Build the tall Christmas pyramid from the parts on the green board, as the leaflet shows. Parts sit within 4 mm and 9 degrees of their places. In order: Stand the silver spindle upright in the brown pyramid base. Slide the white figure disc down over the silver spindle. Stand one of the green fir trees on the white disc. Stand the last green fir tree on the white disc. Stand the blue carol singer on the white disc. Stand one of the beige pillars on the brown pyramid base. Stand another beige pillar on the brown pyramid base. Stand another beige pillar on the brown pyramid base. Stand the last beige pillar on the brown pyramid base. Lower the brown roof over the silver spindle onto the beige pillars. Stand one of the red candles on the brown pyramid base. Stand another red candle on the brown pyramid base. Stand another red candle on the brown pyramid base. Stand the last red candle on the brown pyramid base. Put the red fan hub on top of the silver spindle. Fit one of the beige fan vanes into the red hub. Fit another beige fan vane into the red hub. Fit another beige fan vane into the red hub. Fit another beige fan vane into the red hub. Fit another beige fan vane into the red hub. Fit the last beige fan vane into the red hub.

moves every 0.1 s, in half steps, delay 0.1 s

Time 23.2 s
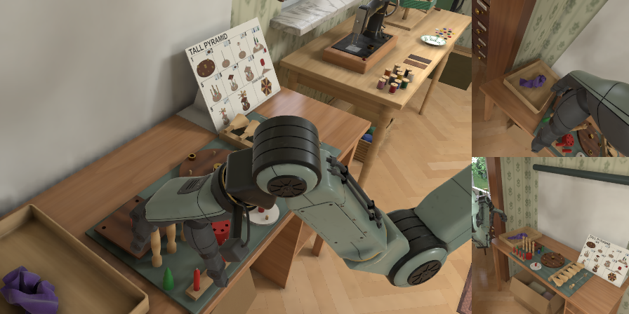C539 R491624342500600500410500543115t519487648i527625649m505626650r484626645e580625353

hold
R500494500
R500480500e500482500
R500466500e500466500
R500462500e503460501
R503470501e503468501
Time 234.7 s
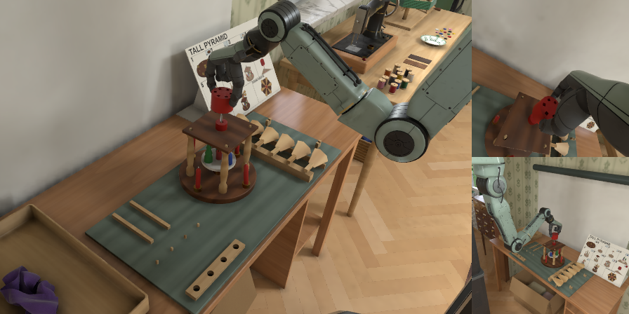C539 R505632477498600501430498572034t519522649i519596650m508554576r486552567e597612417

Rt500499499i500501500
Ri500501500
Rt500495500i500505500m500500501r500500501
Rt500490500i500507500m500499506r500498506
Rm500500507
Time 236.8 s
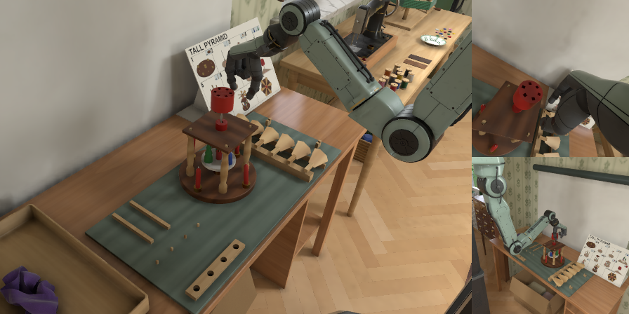C539 R519635489498600501429498571021t520528648i520584650m508552589r487549580e603613418

R558576537t500502500i500495500
R559576534500498500500t500503500
R557580530500496500500t500500499
R555582524500494500500t500505499i501494498m500500499r500500498
R553584518500494500500t500501500i500499500m500500501r500499500
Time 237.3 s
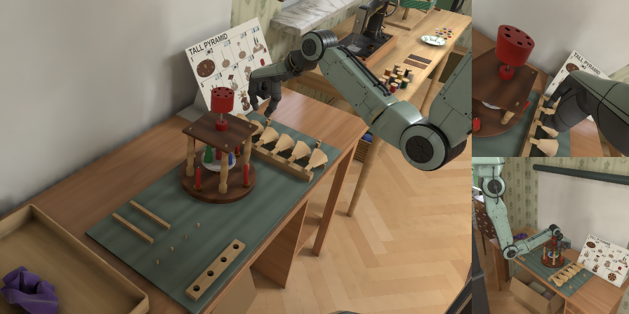C539 R535655499498600500427499569011t520535648i521577650m508552589r487549580e612615414

R550586515500492500500i500498499
R547584512499492498500t500503499i500496499m500500499r500500499
R542576511500494500500t500499500i500501500m499500500r500501500
R528560508t500500501i500502500
R513542502502498499500t500503500i500499500m500500499r500500499
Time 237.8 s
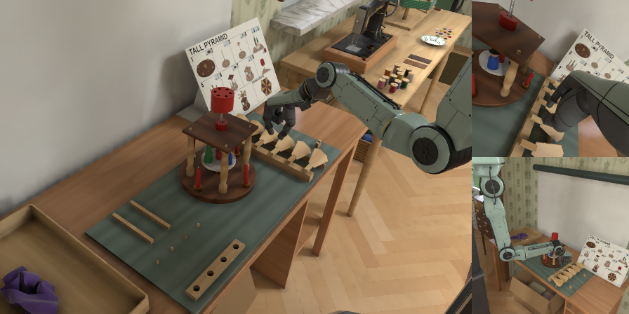C539 R548678503498600498423499563005t520538648i521572649m508552589r487549579e616616412

R502520499t501508498i501493498m501500496r500500496
R499506498t500499500i499503501m500500501r500499501
Rt499497501i499505501m500500502
Ri499506502r500500503
hold
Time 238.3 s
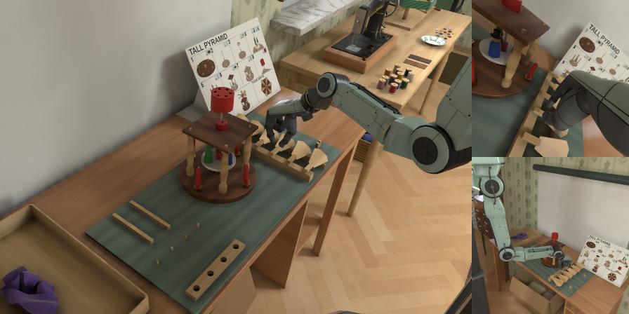C539 R550684503499600499422500563006t520538648i521574650m508552589r487548579e616616412

hold
hold
R500516503498502501500
R500530503t500501500i500499500
R501534502498502501500t501505499i501495499m500500499r500500499
R500530500t500502500i500498500m499500500r500499500
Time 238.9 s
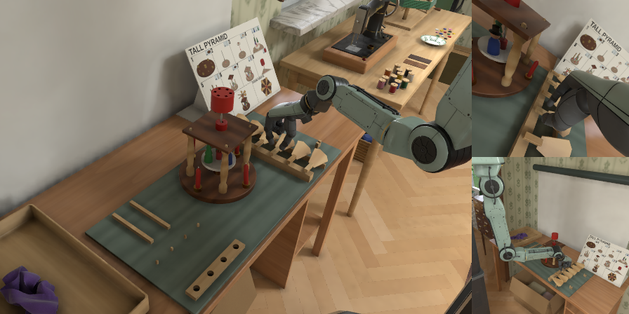C539 R550687503498600498423500563008t519537649i521576650m508552590r487549580e615615413

R500520500t500504500i500496500m500500501r500499500
Rt500503500i500496500m500500501r500500501
R500502500t500504500i501495500r500501500
R499502498t500499500i501495500
Rt500502499i500498499m500500499
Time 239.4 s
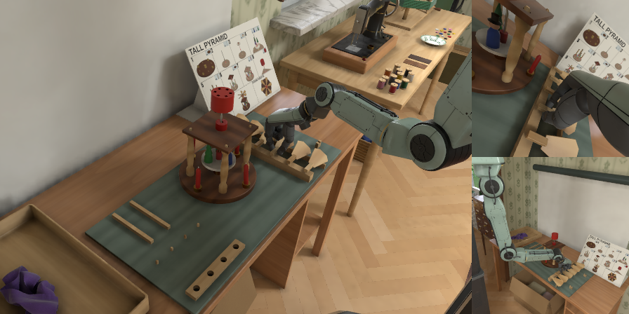C539 R550692503498600498423499564001t519541649i521570650m508552590r487548580e615615414

Rt501506498i501495498m500500498r500500498
Rt501511497i501493497m500499496r500500496
Ri501491497
Ri501491497m500500496r500500496
Rm500500496r500500497
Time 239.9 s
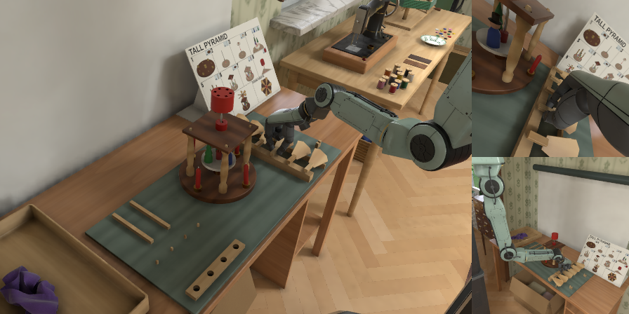C539 R549692503498600498423499564000t519542648i522569650m508552587r487549576e615615414

Rm500500496r500500497
Rm500500496r500501497
hold
Rt502509497m500500496r500501497
R500498500
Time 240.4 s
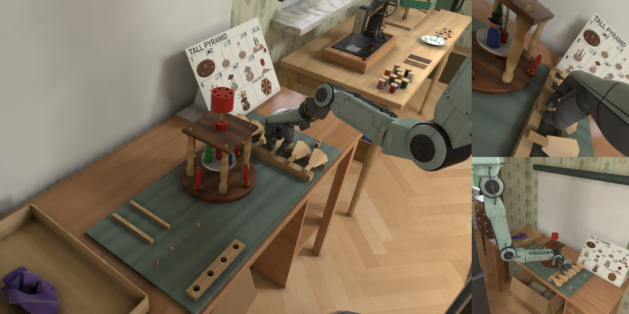C539 R549692503498600498423499564000t519542648i522569650m508552581r487550572e615615414

R501482502m500500497r500501497
R498460501
R492440499500494500500m500501498r500501498
R482426497500486500500
R469412492500474500500
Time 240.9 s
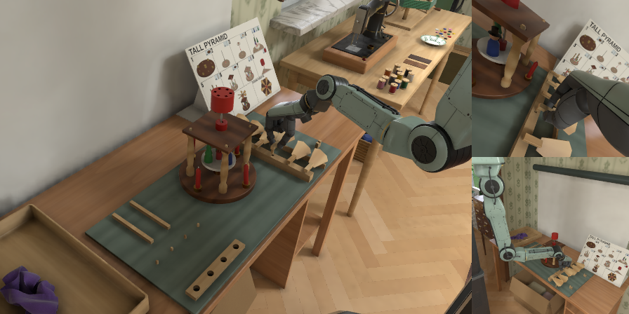C539 R549684503498600498422499562000t520543648i522569650m508552577r487551568e615615413

R457406487498466501500
R453402485498462501500
R451402487498462501500
R450402485500460503500
R447404485500460503500
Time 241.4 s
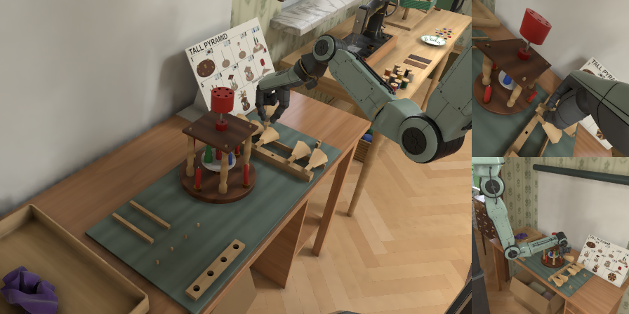C539 R538659500497600498407498537000t520543648i522569650m508553576r487551567e611614420

R443406483500462500500
R437408483500462500500
R432412482498462501500
R429416482498462501500
R428420481498462501500
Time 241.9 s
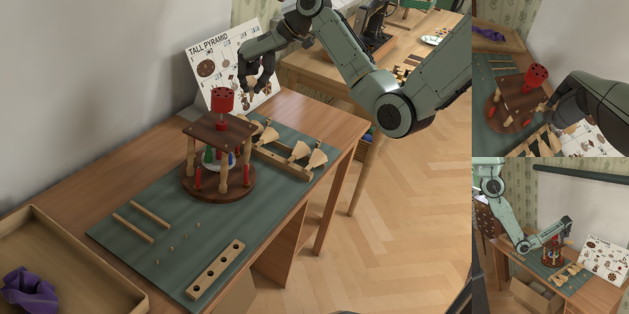C539 R522633495497600499400497501000t520543648i522569650m508553576r487551567e599609434

R426424479500464503500
R431446472500464503500
R441472469498466501500
R463502476498476501500
R482520489500488503500
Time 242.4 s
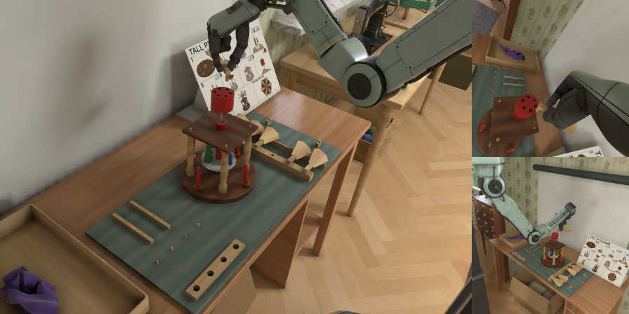C539 R503617488497600497406496467000t520543648i522569650m508553576r487551567e583598446

R495518494
hold
R501500502500500500500
hold
R500500500
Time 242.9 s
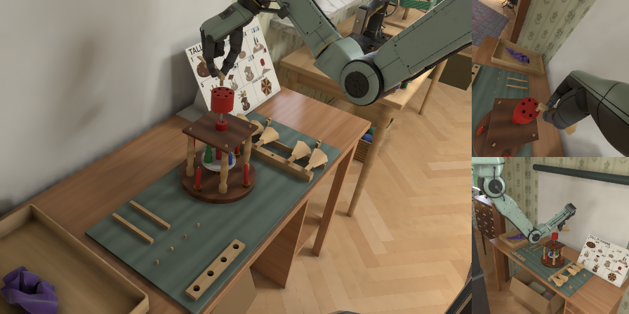C539 R501620487496600497408495462000t520543648i522569650m508553576r487551567e582598446

hold
hold
R500506503499502498500
R498512504496504498500
R495510504
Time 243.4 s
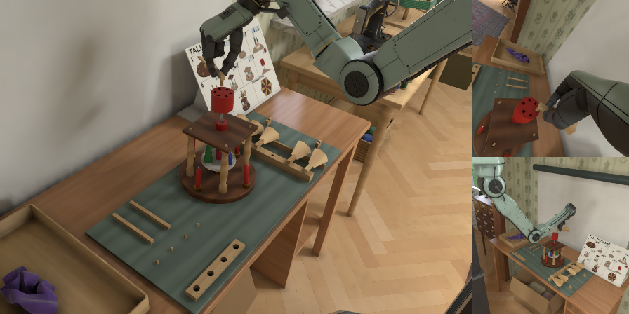C539 R501621487496600497407496462000t520543648i522569650m508553576r487551567e582598446

R494506502500502500500
R496506501
R497506500
R499504498
R499504498
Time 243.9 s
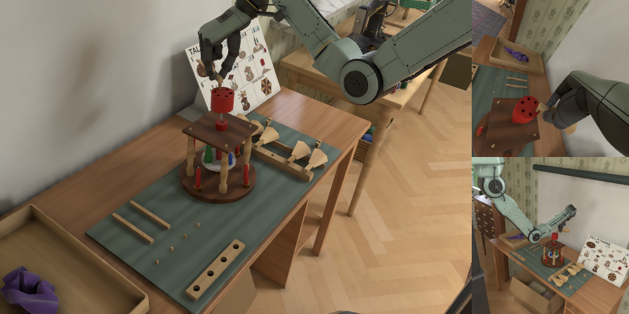C539 R500623487497600496407496464000t520543648i522569650m508553576r487551567e582598446

R502506499
hold
R503502500
hold
hold
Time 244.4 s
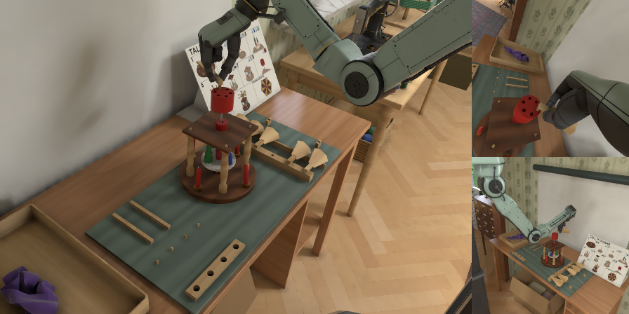C539 R500624487497600496407496464000t520543648i522569650m508553576r487551567e582598445

hold
hold
R500506500
R500512500
R500514500
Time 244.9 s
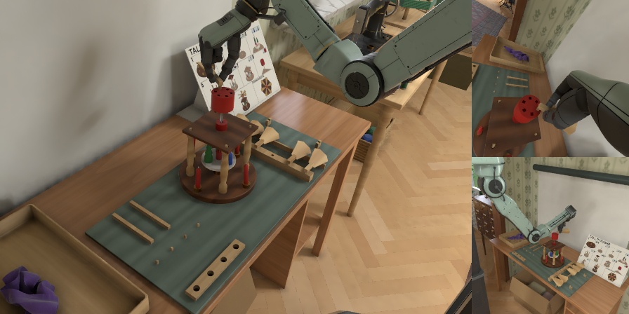C539 R500625487497600496407496464000t520543648i522569650m508553576r487551567e582598445

R500512500
hold
hold
hold
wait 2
Rt501504499i501495498
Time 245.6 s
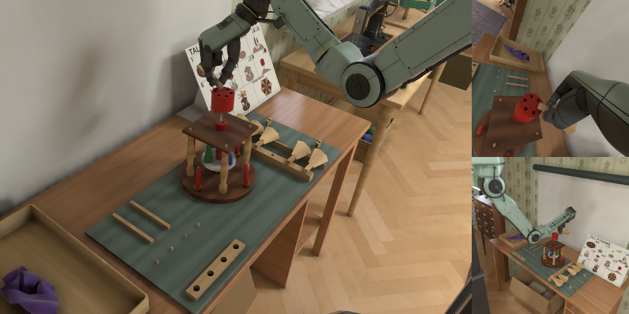C539 R500627487497600496407495464000t520543648i522569650m508553576r487551567e583599445

R500502500t500501500i500499500
Rt500499500i500501500
hold
Rt500499500i500501500
Rt500499500i500501500
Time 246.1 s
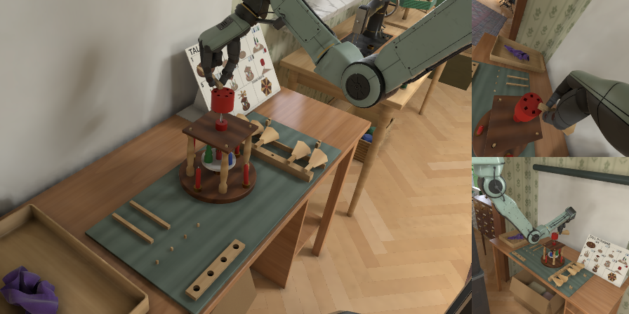C539 R500627487497600496407495464002t519541648i522570650m508553576r487551567e583599445

Rt500496500i499504500
Rt500497500
Ri499504500m500500502r500499503
Rm500500505r500498507
R500498500m500497507r500498509
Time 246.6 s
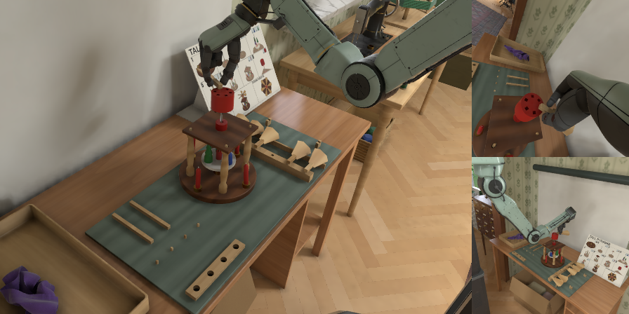C539 R500627487497600496407495464007t519538648i521575650m508553577r487550569e583599445

R500484500t500499500m500499508r500498507
R504466502500502500500m500501505r500499505
R520456504494510500500m500502504r500500503
R536458508490518501500m500500503
R551482514487526501500m500500503
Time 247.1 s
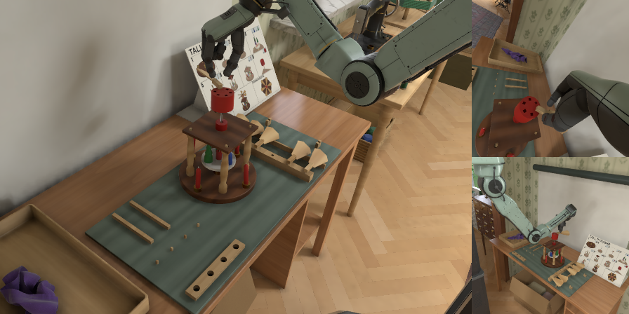C539 R503620488496600494405495469008t519537648i521576650m508553586r487548579e583599446

R562512523484530500500
R569538530483530499500m500500502
R573556535483530499500
R568566536484532500500
R560572535486532499500
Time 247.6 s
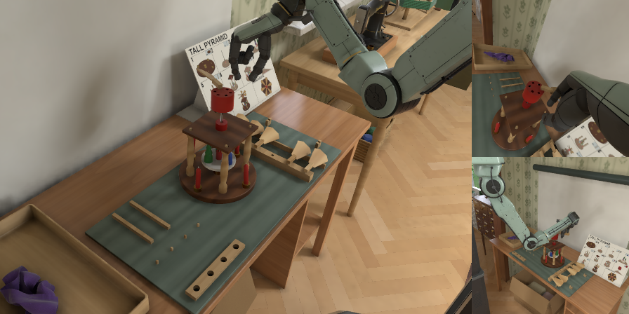C539 R521627495492598480400492498008t519537648i521576650m508552590r487549579e595604443

R550578536486532499500
R541582536486532499500
R533586535486532499500
R529590536486532499500
R527590537486532499500
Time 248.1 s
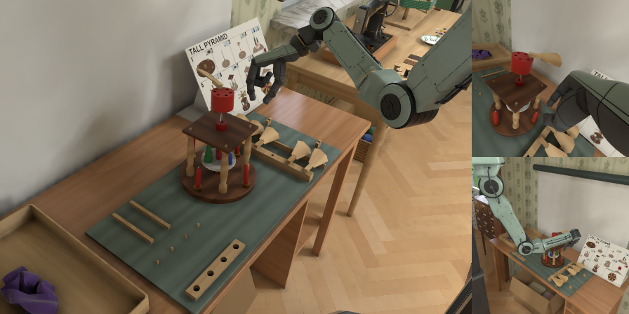C539 R532649504485594469405494529008t519537648i521576650m508552590r487549579e605608439

R526590536487532501500
R526590536487532501500
R526590536489532499500
R523584533489530499500
R521578527489526499500
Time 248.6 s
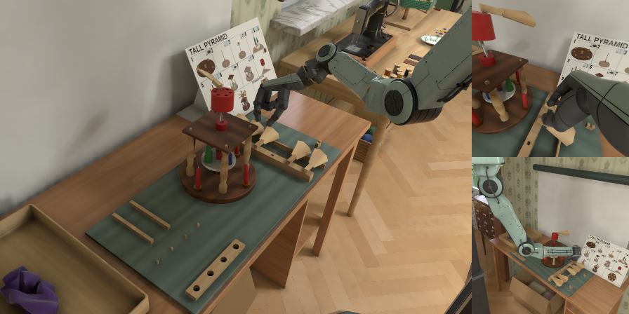C539 R539674514474589462417500556008t519537648i521576650m508552590r487549579e608608442

R509558513494516500500
R497536500
R495518494
hold
hold
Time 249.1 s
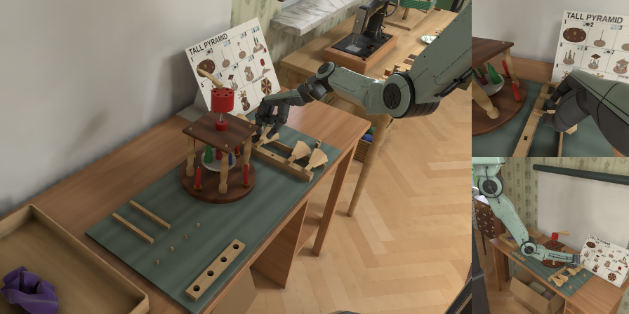C539 R541685515470587461423503564008t519537648i521576650m508552590r487549579e607606445

hold
hold
hold
hold
R495514497497502500500
R489528494494502500500i500498500
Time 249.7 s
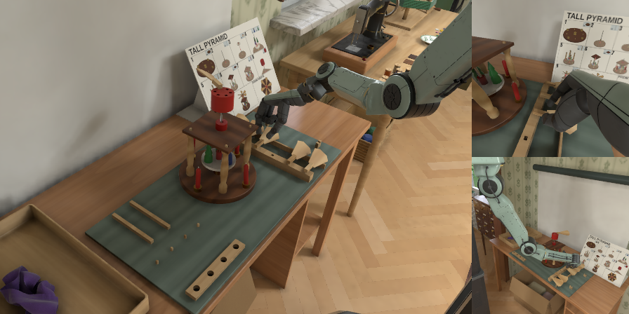C539 R541685515470587461423503564008t519537648i521576650m508552590r487549579e607606445

R489530491
R491526489t501504499i501494498m500500498r500500499
R495516491t500502501i500498500m500501500r500500501
R497506497t500503501i500497501
R499502498t500502501i500499501r500500501
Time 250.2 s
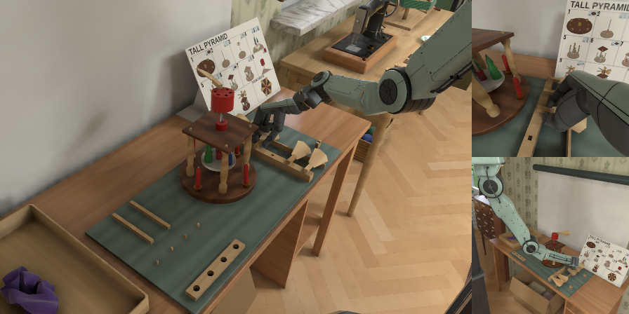C539 R538692513470586459424505565004t520539648i521571649m508552589r487549579e606604448

Rt500505500i501495500
Rt500506500i501494500
Rt500501500i501494500
Rt500504498i500496498
Rt500508497i501493497m500499497r500500497
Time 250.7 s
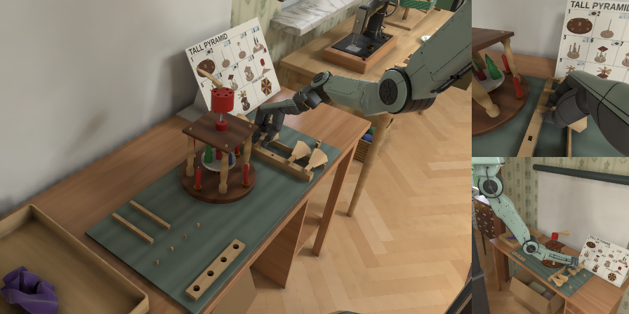C539 R538692513470586459424504565001t520541650i522569651m508553590r487549580e606604448

Rt501513496i502490496m500499496r500500496
Rt501511497
Rt501511497m500500496r500500497
Rm500500496r500500497
Rm500500496r500500497
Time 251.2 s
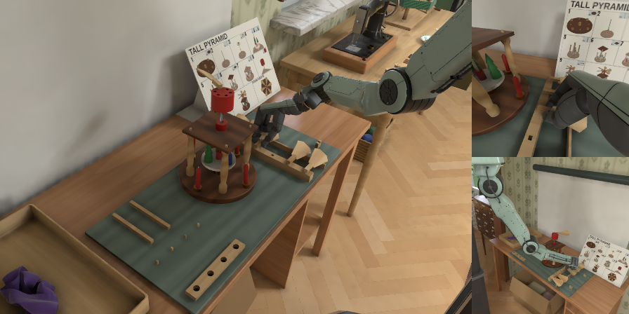C539 R538692513470586459424504565000t520543649i522569651m508552585r487549576e606604448

Rm500500496r500500497
R499498498m500500496r500501497
R498482501
R498464501m500500497r500501497
R497448497500504500500t501509498i501491497m500501497r500501497
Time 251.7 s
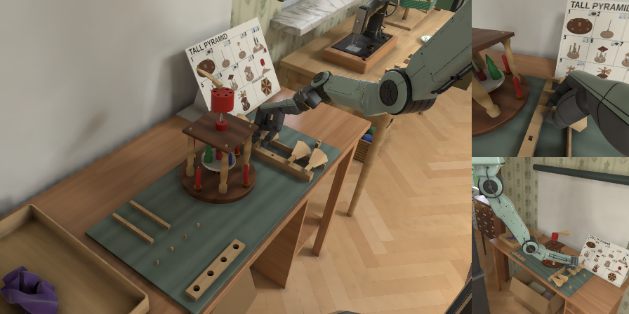C539 R538691513470586459424504565000t519543649i522569651m508552579r487550571e606605447

R496436493500508500500t501510497i501489496
R495434485500514500500m500502498r500501498
R494436481500520500500m500501499r500501499
R492436478500522500500
R489432475500524500500
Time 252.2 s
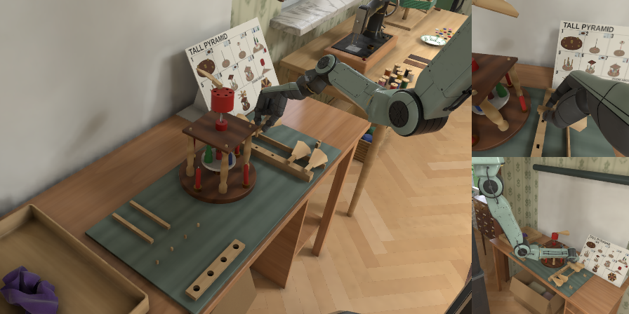C539 R537674511466587463431504573000t519542649i522568650m508554576r487551567e609611433

R489426472502526499500
R489420469502528499500
R487414466500532497500
R482408460500534497500
R478408456502536499500
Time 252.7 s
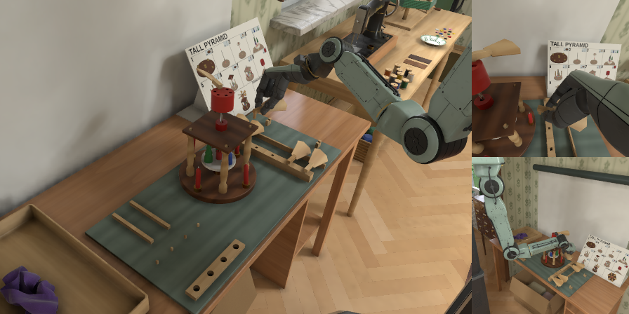C539 R534653503460588475453504588000t519542649i522568650m508554576r487551567e613615417

R472412453502536499500
R467416447500534500500
R463420445500534500500
R460424445500534497500
R456430443500534497500
